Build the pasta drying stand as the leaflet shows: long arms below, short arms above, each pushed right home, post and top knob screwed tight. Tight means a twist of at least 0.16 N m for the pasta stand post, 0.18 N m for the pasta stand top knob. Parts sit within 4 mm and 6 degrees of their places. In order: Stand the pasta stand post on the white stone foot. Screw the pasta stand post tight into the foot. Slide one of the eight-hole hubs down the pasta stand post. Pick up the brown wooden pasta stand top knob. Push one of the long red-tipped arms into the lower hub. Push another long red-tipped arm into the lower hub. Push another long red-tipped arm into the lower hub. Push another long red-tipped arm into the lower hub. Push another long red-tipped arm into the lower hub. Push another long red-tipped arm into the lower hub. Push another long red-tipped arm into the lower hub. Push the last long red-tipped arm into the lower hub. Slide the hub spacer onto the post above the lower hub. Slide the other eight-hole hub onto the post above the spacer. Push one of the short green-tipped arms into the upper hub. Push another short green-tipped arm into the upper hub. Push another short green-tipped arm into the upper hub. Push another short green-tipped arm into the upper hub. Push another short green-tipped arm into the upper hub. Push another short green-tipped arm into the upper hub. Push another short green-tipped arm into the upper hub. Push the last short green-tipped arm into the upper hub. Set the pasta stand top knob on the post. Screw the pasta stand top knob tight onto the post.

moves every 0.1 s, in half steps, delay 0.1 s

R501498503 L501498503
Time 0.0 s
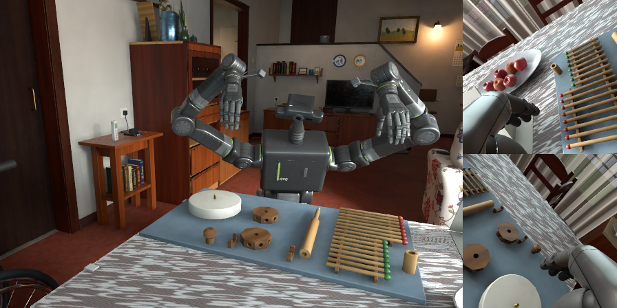C514 R505542530500600500495500400096t515488623i521606624m504606625r487607622l472604602e452547575 L626548510500600500505500600096t515512623i521394624m504394625r487393622l472396602e684549558

R500494504 L501494503
R500484507e501488503 L501484506e496496491
R502470508497500501500e501476506 L499470509497500501500e495486490
R502458508e500464507 L501458510e494474494
R502452508e501458506 L501450510e494464498
R500446504e503454502 L501444506e491456499
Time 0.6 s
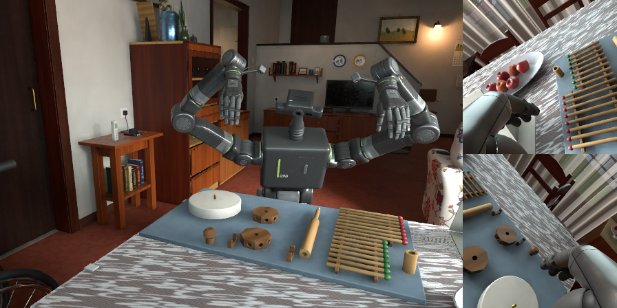C514 R505535531500600499495499400096t515488623i521606624m504606625r487607622l472604602e453540577 L626540512500600499505501600096t515512623i521394624m504394625r487393622l472396602e683544557

R500438504e507450500 L499438502e487452499
R499444502498500499500e505452503 L499444502498500499500e491454504
R501450503e503454507 L499450502e495456508
R502454501e502456508 L501454503e496456510
R501452503e505454508 L500454500e495456508
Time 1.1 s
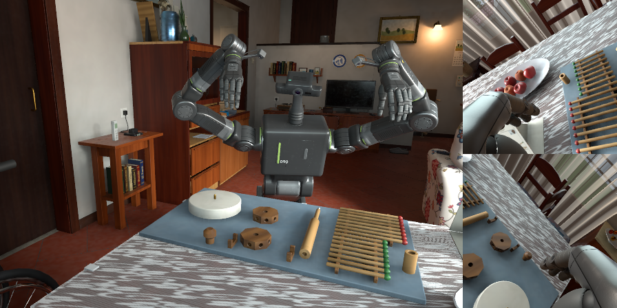C514 R505523532500600498495498400096t515488623i521606624m504606625r487607622l472604602e454528578 L626528512500600498505502600096t515512623i521394624m504394625r487393622l472396602e681533558

R500454500e504454509 L500454500e496456510
R499454502e504452509 L499454502e496456510
R499452502e504450512 L501452503e496454510
R501450503e505450510 L502450501e495454508
R500450500e506450509 L502450501e492454509
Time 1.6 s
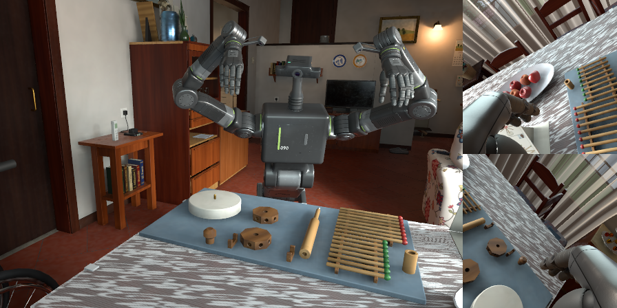C514 R505510532500600499495499400096t515488623i521606624m504606625r487607622l472604602e455516581 L626516512500600498505502600096t515512623i521394624m504394625r487393622l472396602e680521560

R501454498e506454509 L500454500e493458507
R500458500e506458506 L500458500e493460507
R500460500e505460508 L500460500500500500500e494462506
R500458500500500500500e505458508 L500460500e494462506
R502458501e506458506 L499458502e494462506
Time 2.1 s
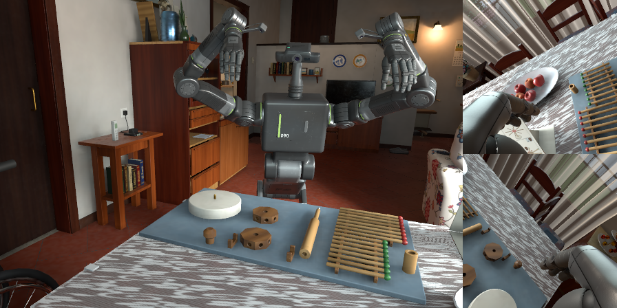C514 R505501531500600498495499400096t515488623i521606624m504606625r487607622l472604602e456506583 L626507512500600498505502600096t515512623i521394624m504394625r487393622l472396602e678512562

R502458501e506458506 L500458500500500500500e492462505
R500462500e504462505 L500462500e493464503
R498458499502500501500e504460505 L500458500e492464502
R500456500e505456503 L500456500500500500500e492460502
R500454500e506454506 L500454500e490460501
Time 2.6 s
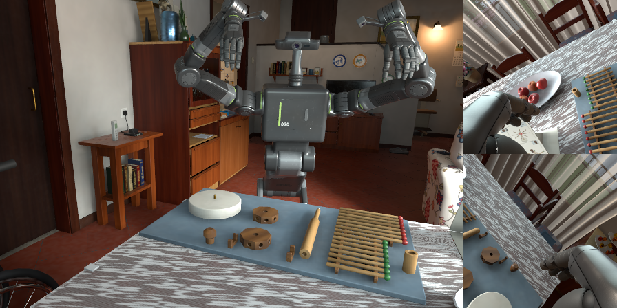C514 R505490531500600500495500400096t515488623i521606624m504606625r487607622l472604602e457496584 L626496511500600499506501600096t515512623i521394624m504394625r487393622l472396602e677502563

R500456500e505458503 L501458498e490464501
R501464498e503464502 L501464498502500501500e491470499
R501474498e500472500 L501474498e492478497
R500486500 L500486500e493494493
R499494502 Le493500493
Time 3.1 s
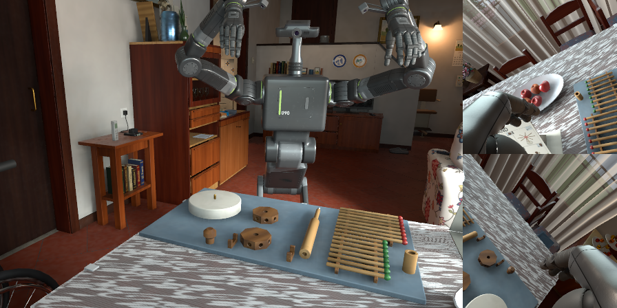C514 R505483530500600500495500400096t515488623i521606624m504606625r487607622l472604602e457488585 L626489510499600500506500600096t515512623i521394624m504394625r487393622l472396602e675496563

L501500503
hold
R502494504500500500500
hold
hold
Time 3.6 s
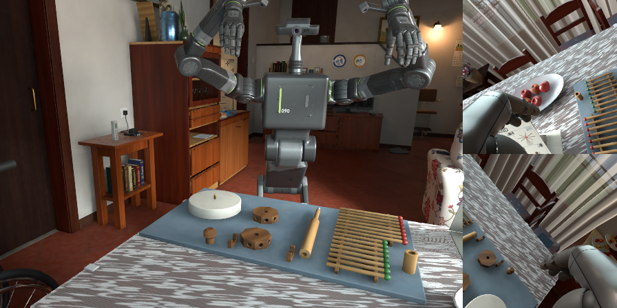C514 R505483530500600500495500400096t515488623i521606624m504606625r487607622l472604602e457488585 L626489510500600500505500600096t515512623i521394624m504394625r487393622l472396602e674497562

B505495496
B513486488
L494498498501500498500 B524475478
B532466470
B539459464
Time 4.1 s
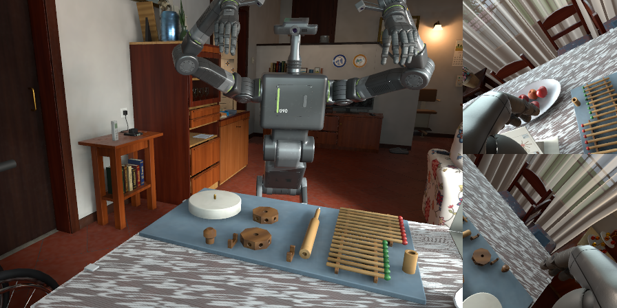C514 R494482528499600499490499400096t515488623i521606624m504606625r487607622l472604602e445488584 L615488503499600500510501600096t515512623i521394624m504394625r487393622l472396602e660497548

B541456461
L502496501 B542455460
B539458463
B534464468
B526471475
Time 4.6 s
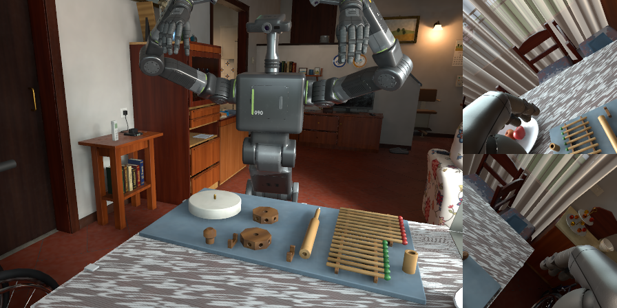C514 R453483519500600500477500403096t515488623i521606624m504606625r487607622l472604602e415488582 L569489478500600500524499597096t515512623i521394624m504394625r487393622l472396602e623497518

B517481483
B508492492
hold
hold
hold
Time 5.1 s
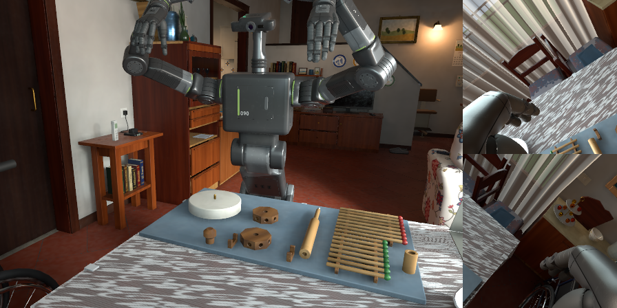C514 R442483519500600500473500404096t515488623i521606624m504606625r487607622l472604602e409488583 L556488473500600500528500596096t515512623i521394624m504394625r487393622l472396602e615497513

hold
hold
hold
hold
hold
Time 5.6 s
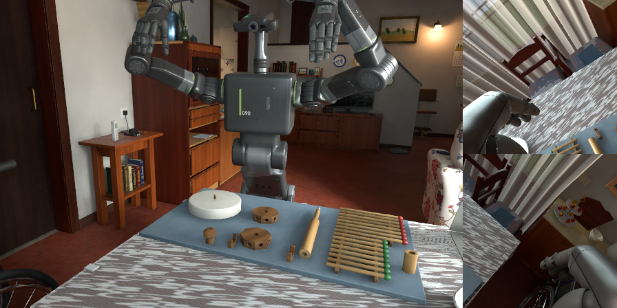C514 R442483519500600500473500404096t515488623i521606624m504606625r487607622l472604602e408488583 L556489473500600500528500596096t515512623i521394624m504394625r487393622l472396602e615497513

L503498502
R502498501 Lr500502500
Li501500500m501500500r500520501l501508504
Li502500500r501551487l503537506
Li502500500m502500500r502562458l507561486
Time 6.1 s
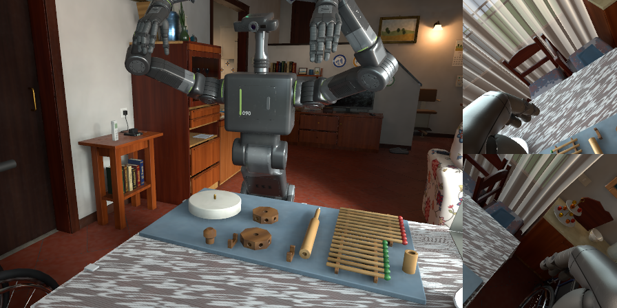C514 R442483519500600500473500404096t515488623i521606624m504606625r487607622l472604602e409488583 L556489472500600500528500596096t515512623i522395624m504394625r488406623l472401605e615497513

Lr502542447l506553460
Lr502515462l505526456
Lr501501486
hold
Lr500500498
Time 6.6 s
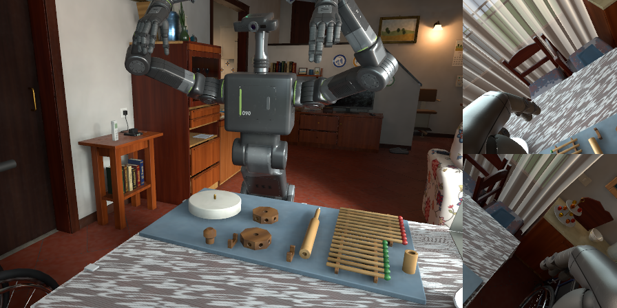C514 R442483519500600500473500404096t515488623i521606624m504606625r487607622l472604602e409488583 L556489473500600500528500596096t515512623i523394624m506394625r490460569l479461564e615497513

Rr500499500 Ll500500498
Ri501500500m501500500r500480501l501492504 Lr500500498
Ri502500500m502500500r501448487l503463506 Lr500500498l500500498
R501498503i502500500r502437457l507439486 Ll500500498
Rr502458447l506447460
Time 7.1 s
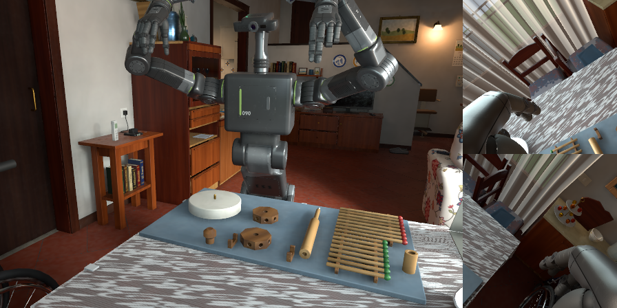C514 R442483519500600500473500404096t515488623i523605624m506606625r488554607l474565607e409488583 L556489473500600500528500596096t515512623i523394624m506394625r490460567l479461561e615497513

Rr502486461l505473456
Rr501499487l501496474
Rr500500498l500500491
Rr500500498
Rl500500498
R503502502500500496500l500500498
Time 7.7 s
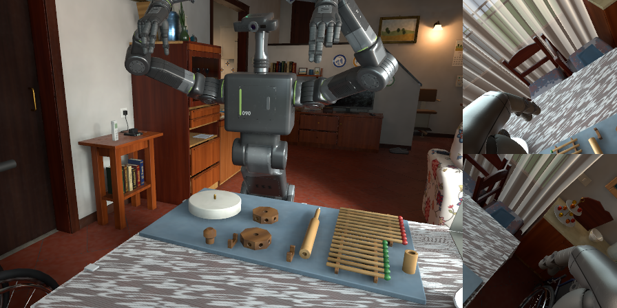C514 R442483519500600500473500404096t515488623i523606624m506606625r490540568l479538563e408488583 L556489473500600500528500596096t515512623i523394624m506394625r490460566l479461560e615497513

R507504504501502491500r500500499
R510508504501502487500r500501499l500500498
R514512504502502482500e491506514
R516516505503504476500l500501499e490506515
R519516507505506470500e489512514
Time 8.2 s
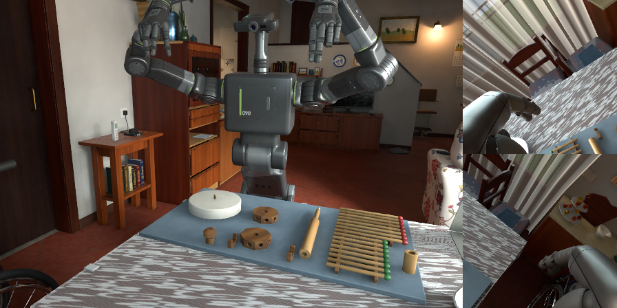C514 R445485519510599501472504404096t515488623i523606624m506606625r490540566l478538560e407490585 L556489472500600500528500596096t515512623i523394624m506394625r490460566l479461560e615497513

R523518508505508465500e487518513
R527520510507510459500e485518519
R530518512510512454500e484516525
R534518517514514448500e484518525
R537512521517516444500e483522527
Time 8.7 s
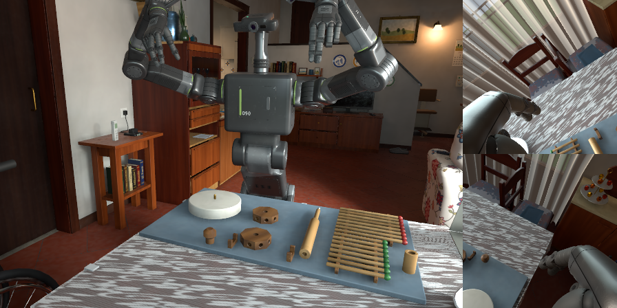C514 R453490521546589506468523408096t515488623i523606624m506606625r490541566l478539560e403494589 L556489473500600500528500596096t515512623i523394624m506394625r490460566l479461560e615497513

R535510523523518438500e482528529
R535502523526520433500e482528531
R534496524532524428500e482528536
R532488528538528425500e483528539
R528478527546530420500e484528540
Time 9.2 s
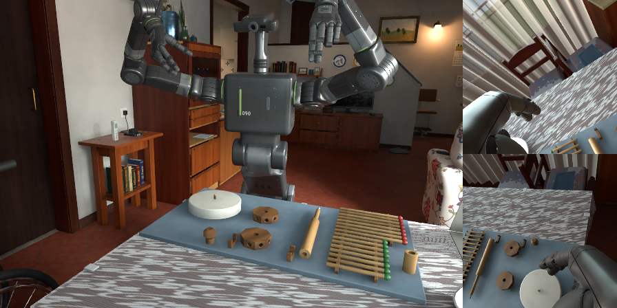C514 R462490526584553510474556422096t515488623i523606624m506606625r490541566l478539560e399500598 L556489472500600500528500596096t515512623i523394624m506394625r490460566l479461560e615497513

R520470525551530416500e485528545
R510462521559530412500e485534550
R502450515562528409500e489528543
R500434504561522408500e492524535
R501414491553514408500e496514517
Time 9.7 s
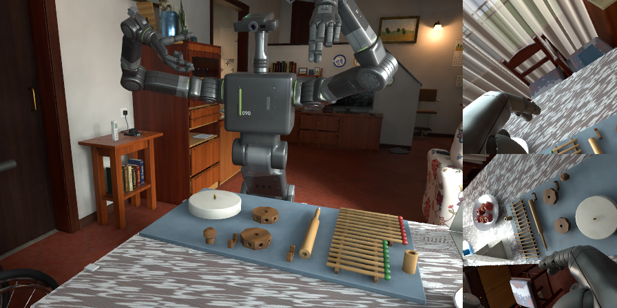C514 R466479530598482494514591461096t515488623i523606624m506606625r490541566l478539560e396507608 L556489473500600500528500596096t515512623i523394624m506394625r490460566l479461560e615497513

R500394474547508407500e499506497 L503498502
R490388460543508406500e501502487
R472392447546508406500e502502482
R455406436551506405500e502504478
R440424426558504404500e502504478
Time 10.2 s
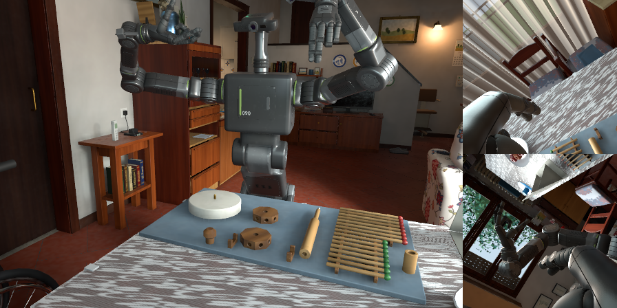C514 R461452520558426467577564492096t515488623i523606624m506606625r490541566l478539560e396508605 L556489473500600500528500596096t515512623i523394624m506394625r490460566l479461560e615497513

R431448418565502406500e502506482
R425474410569502406500e503504481
R424504404574500410500e504502479
R429530403577498412500e503506481
R442552404578496415500e506504475
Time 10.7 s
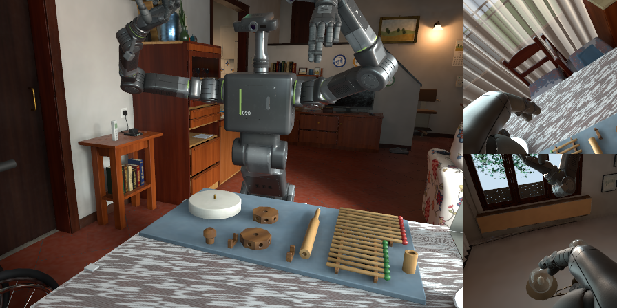C514 R441445497499437422599490507096t515488623i523606624m506606625r490541566l478539560e397509601 L556489473500600500528500596096t515512623i523394624m506394625r490460566l479461560e615497513

R463570401579496420500e508504465
R495580404579494432500
R526588410580492442500e517496440
R545596422583490448500e519494436
R540606440584490454500e519498444
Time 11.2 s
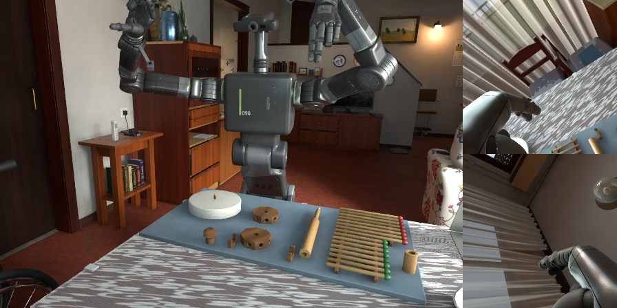C514 R436467473485507401576437484096t515488623i523606624m506606625r490541566l478539560e400508589 L556489473500600500528500596096t515512623i523394624m506394625r490460566l479461560e615497513

R517610461585492457500e516498456
R496606483580496461500e512504470
R490600501579498462500e511506471
R495592516575496465500
R506582528569492466500
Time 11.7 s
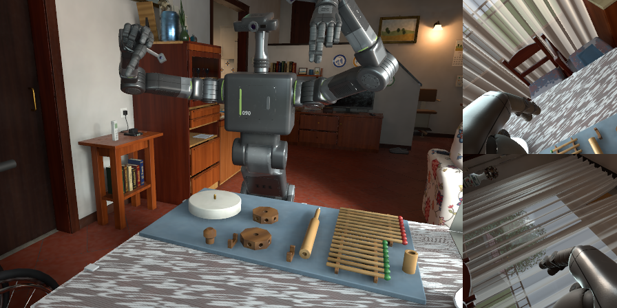C514 R439496467503571429554439442096t515488623i523606624m506606625r490541566l478539560e403509581 L556489473500600500528500596096t515512623i523394624m506394625r490460566l479461560e614497512

R514568537565490468500
R519558545561488470500
R522548552559484471500e511510476
R522536554554482475500e512514474
R522526554551482476500e511510479
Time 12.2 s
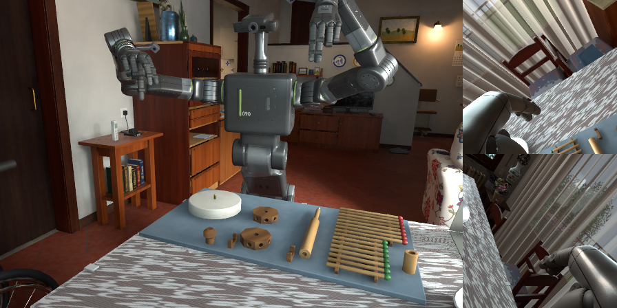C514 R444513479530592476549463421096t515488623i523606624m506606625r490541566l478539560e405511577 L556489473500600500528500596096t515512623i523394624m506394625r490460566l479461560e615497513

R521518553546482477500
R516512553539482480500
R514506552535480482500
R512500548531480484500
R509496541527482487500
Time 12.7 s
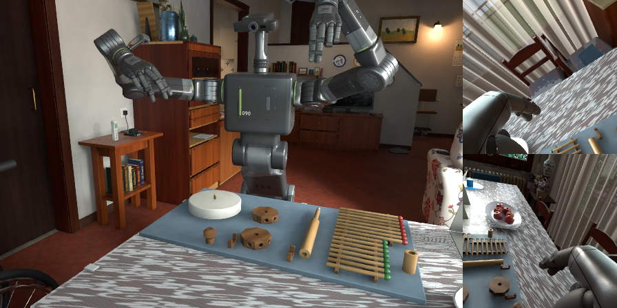C514 R448517493547587514557482419096t515488623i523606624m506606625r490541566l478539560e407512574 L556489473500600500528500596096t515512623i523394624m506394625r490460566l479461560e615497513

R507496538525484487500
R505496534521486490500
R503494528515488491500
R502494523512492493500
R501496517508494495500
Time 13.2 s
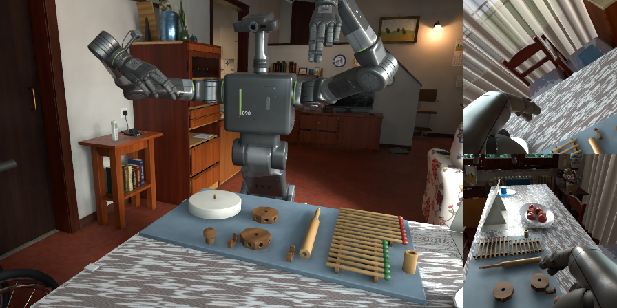C514 R450515502552578535565491425096t515488623i523606624m506606625r490541566l478539560e408513572 L556489473500600500528500596096t515512623i523394624m506394625r490460566l479461560e615497513

R500496512507496497500
hold
hold
hold
hold
hold
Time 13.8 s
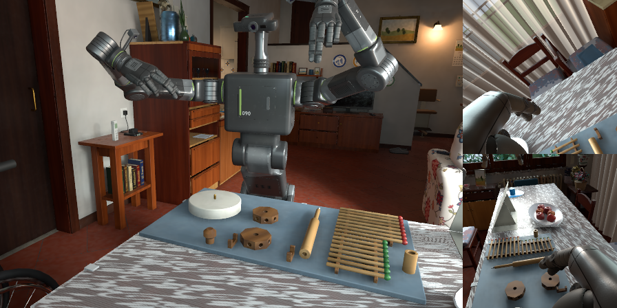C514 R450515503552576538566492426096t515488623i523606624m506606625r490541566l478539560e408513571 L556489473500600500528500596096t515512623i523394624m506394625r490460566l479461560e615497513

R502496504
hold
R501496506
hold
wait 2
L507518497501514503500t500496501i501507501m500504500e525516506
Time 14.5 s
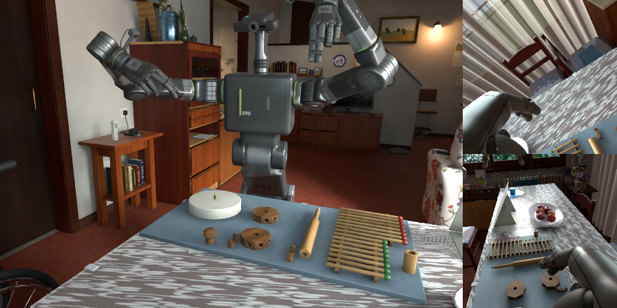C514 R450515504552576538566492426096t515488623i523606624m506606625r490541566l478539560e408513572 L556489473500600500528500596096t515512623i523394624m506394625r490460566l479461560e615497513

R502498501 L511546490501530506500t500491501i501512501m500509500e546532513
Re502504497 L516588482502546511500t500489501i500514501m500512500e566568516
L516620475501556513500t500487500i500512500m500512500e566596516
L510636473499564513500t500488500i500511500m500512500e559604519
L504644474498566511500t500487500i500511500m500512500e545608522
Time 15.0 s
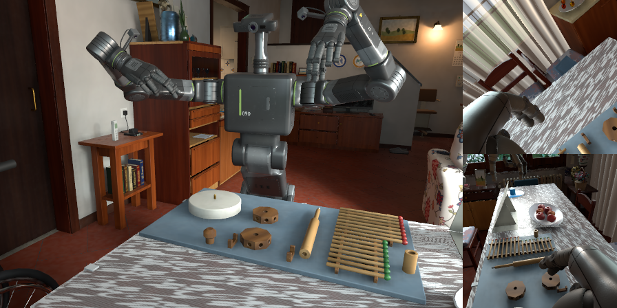C514 R450515503552576538566492426096t515488623i523606624m506606625r490541566l478539560e408514571 L558510468494600502561502579070t515496624i524414626m506410625r490460566l479461560e628513516

L498644477496570510500t500488500i500505500m500512500
L496644481494570506500t500495500i500505500m500505500
L497648482493572503500t500497500i500503500m500505500
L496644483493570500500i500501500m500501500
L496642488492568497500t500491499i500504499m500506499r500499498l500500498
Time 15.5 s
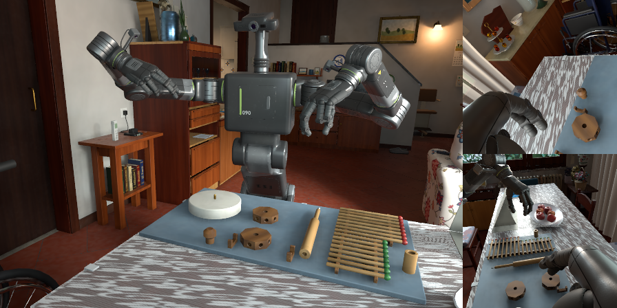C514 R450515503552576538566492426096t515488623i523606624m506606625r490541566l478539560e408513572 L558543463491600503593507537050t515486624i524422626m506421625r490460566l479461560e630533519

R501498503 L498642492490568496500t499500500i500501500m500501500r500499500l500500499
L503646495492566495500t500493499i500505499m500504499r500500499l500500499
L507642497493560493500t500502500i500499500m500499500r500500501l500500501e460542489
L507642500494554491500e458536488
L509636501495548492500
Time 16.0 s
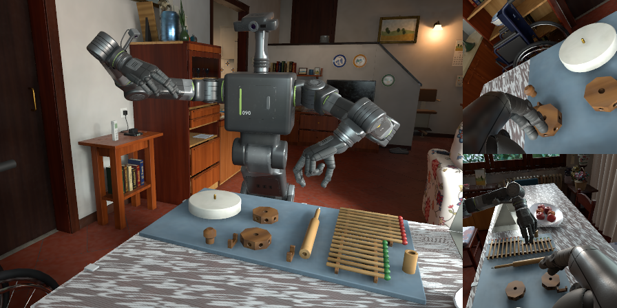C514 R450515503552576538566492426096t515488623i523606624m506606625r490541566l478539560e408514572 L558578461496600501599504483042t515481624i524424625m506424625r490460566l478461559e621545517

L508612503497532493500
L505584503498516496500
L503544502
L502516501498502499500
hold
